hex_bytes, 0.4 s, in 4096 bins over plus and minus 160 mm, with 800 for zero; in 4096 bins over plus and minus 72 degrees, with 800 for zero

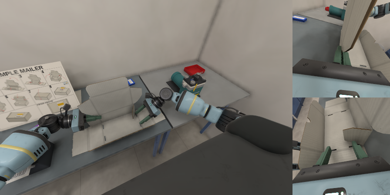R -40 524 334, -74 59 -32, -40 -1 92, 66. L -265 489 314, 89 27 37, 39 -2 -92, 3. Base. Camera 1334, 0 73 69, 100 0 0

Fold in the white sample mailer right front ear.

68C6644527FC77D7FDAD4800800800800800800FFC800800800
